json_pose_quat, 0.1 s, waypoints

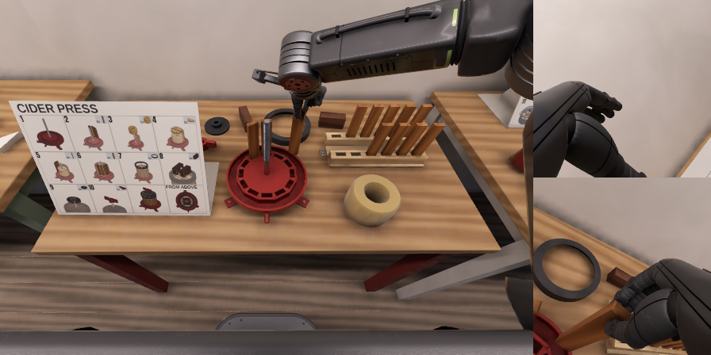R 582 -81 215, 0 0 -100, 91 -42 0, 7, tips 13 30 105, 20 50 105, 5 50 105, -9 36 47, -18 35 43. L 451 405 419, 55 -27 -79, -71 34 -61, 81, tips 13 10 103, 18 -89 104, 3 -90 105, -11 -90 102, -24 -88 86. Base. Head 0 54. Camera 126 2 586, 58 0 -82, 0 -100 0
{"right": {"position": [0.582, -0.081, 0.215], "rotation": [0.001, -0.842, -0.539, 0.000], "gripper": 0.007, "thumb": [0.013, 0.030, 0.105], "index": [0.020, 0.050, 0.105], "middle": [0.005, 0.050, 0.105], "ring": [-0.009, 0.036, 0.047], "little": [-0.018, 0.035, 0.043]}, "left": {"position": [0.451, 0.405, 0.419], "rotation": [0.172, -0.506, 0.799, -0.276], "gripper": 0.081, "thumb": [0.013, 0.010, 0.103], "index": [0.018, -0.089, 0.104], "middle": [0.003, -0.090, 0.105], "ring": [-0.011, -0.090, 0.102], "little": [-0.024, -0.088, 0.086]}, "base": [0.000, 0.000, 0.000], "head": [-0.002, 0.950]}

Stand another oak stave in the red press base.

{"right": {"position": [0.577, -0.044, 0.217], "rotation": [-0.001, -0.861, -0.508, -0.004], "gripper": 0.000, "thumb": [0.015, 0.043, 0.100], "index": [0.019, 0.043, 0.104], "middle": [0.005, 0.044, 0.103], "ring": [-0.009, 0.036, 0.046], "little": [-0.018, 0.034, 0.044]}, "left": {"position": [0.450, 0.404, 0.419], "rotation": [0.170, -0.507, 0.799, -0.276]}, "head": [0.010, 0.947]}
